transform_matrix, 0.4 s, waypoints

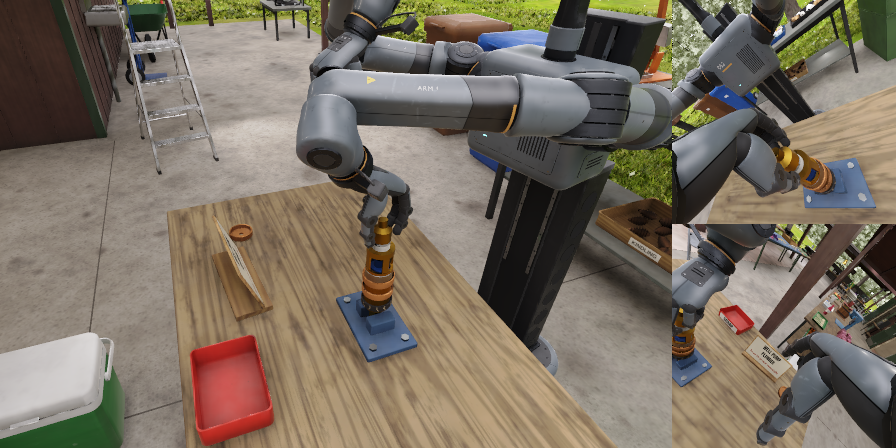R 524 -130 338, 0 0 -100, 100 0 0, 71, tips 17 -13 122, 29 105 124, 6 44 75, -13 40 67. L 584 100 220, -1 -1 -100, 99 16 -1, 39, tips 17 -19 124, 26 -75 124, 6 -75 125, -13 -40 67. Base. Camera 947 520 625, -44 -68 -58, -84 54 1
right matrix: 0.000 1.000 -0.002 0.524 1.000 0.000 -0.001 -0.130 -0.001 -0.002 -1.000 0.338; gripper: 0.071; thumb: 0.017 -0.013 0.122; index: 0.029 0.105 0.124; middle: 0.006 0.044 0.075; ring: -0.013 0.040 0.067
left matrix: -0.165 0.986 -0.005 0.584 0.986 0.165 -0.013 0.100 -0.012 -0.007 -1.000 0.220; gripper: 0.039; thumb: 0.017 -0.019 0.124; index: 0.026 -0.075 0.124; middle: 0.006 -0.075 0.125; ring: -0.013 -0.040 0.067
base: 0.000 0.000 0.000

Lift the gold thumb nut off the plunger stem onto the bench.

right matrix: 0.000 1.000 -0.001 0.523 1.000 0.000 0.000 -0.130 0.000 -0.001 -1.000 0.339; index: 0.029 0.105 0.123; middle: 0.006 0.043 0.075
left matrix: 0.100 0.995 0.001 0.584 0.995 -0.100 -0.005 0.102 -0.005 0.001 -1.000 0.223; gripper: 0.027; thumb: 0.017 -0.026 0.124; index: 0.026 -0.071 0.125; middle: 0.006 -0.067 0.125
